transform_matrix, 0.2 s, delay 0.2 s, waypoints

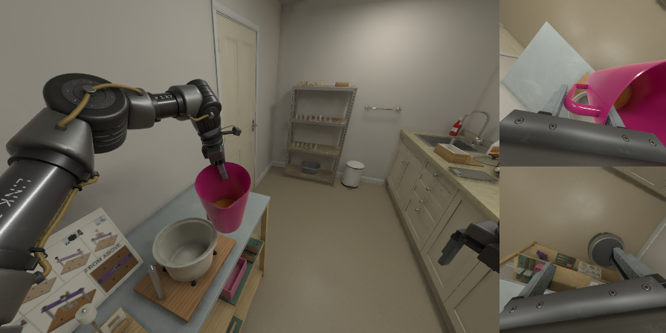R 432 -380 387, 0 0 -100, -92 -39 0, 110. L 710 226 435, 25 -14 -96, -92 -34 -19, 56. Base. Head 11 27. Camera 142 18 756, 87 17 -45, 19 -98 0
right matrix: 0.387 -0.922 0.000 0.432 -0.922 -0.387 0.002 -0.380 -0.002 -0.001 -1.000 0.387; gripper: 0.110
left matrix: 0.298 -0.921 0.252 0.710 -0.929 -0.340 -0.144 0.226 0.218 -0.191 -0.957 0.435; gripper: 0.056
base: 0.000 0.000 0.000
head: 0.193 0.471

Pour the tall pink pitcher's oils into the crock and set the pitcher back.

right matrix: 0.386 -0.922 -0.004 0.431 -0.922 -0.386 0.003 -0.379 -0.004 0.002 -1.000 0.387
left matrix: -0.082 -0.966 0.246 0.711 -0.971 0.022 -0.238 0.201 0.224 -0.259 -0.940 0.422; gripper: 0.046
